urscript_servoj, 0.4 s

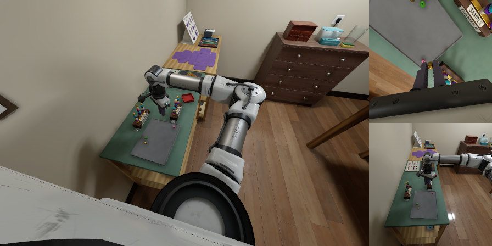R joints 21 96 -91 104 -84 87 -63, 665 258 146, 0 0 -100, 56 83 0, 13. Torso joints 625. Base. Camera 243 19 650, 60 16 -79, 25 -97 0
servoj([0.3667, 1.6731, -1.5900, 1.8176, -1.4728, 1.5253, -1.0994])
rq_move(226)
set_torso([0.625])
set_base([0.000, 0.000, 0.0000])

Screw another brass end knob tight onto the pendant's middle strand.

servoj([0.3195, 1.6823, -1.5562, 1.4959, -1.4653, 1.5941, -1.9839])
rq_move(233)
